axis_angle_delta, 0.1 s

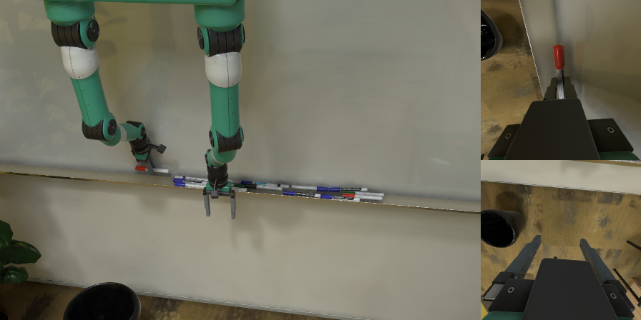R 151 -119 717, 0 0 -100, 0 -100 0, 80. L 304 186 779, 39 0 -92, 92 0 39, 14. Base. Camera -1223 -518 1910, 81 19 -56, 20 -98 -4

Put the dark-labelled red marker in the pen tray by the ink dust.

right position: 0.0 -0.1 0.0
left position: 0.0 -0.1 0.0; gripper: 0.0
base: 0.1 3.3 -0.1
